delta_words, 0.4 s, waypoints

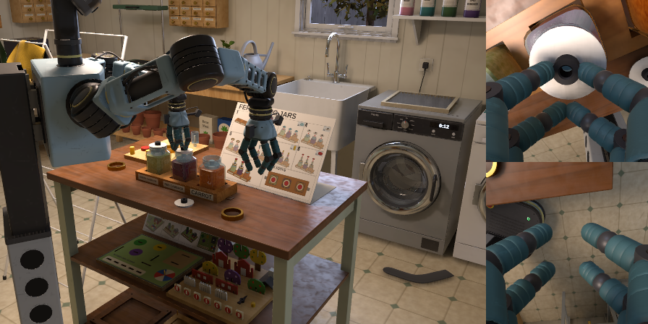R 47 448 1214, 0 100 0, 76 0 -65, 22, tips 19 -19 131, 19 19 131, -19 19 131, -19 -19 131. L -223 525 1616, 1 100 1, 49 0 -87, 15, tips 19 15 129, 19 -16 131, -19 -6 127, -19 6 127. Base. Camera 678, 0 34 94, 100 -1 0

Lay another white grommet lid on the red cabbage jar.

R right 0 open 1t500499500i500500500m500500500r500500500 L down 4 tipaway 0 close 15t500490497i500520491m500507496r500493496 B500500500
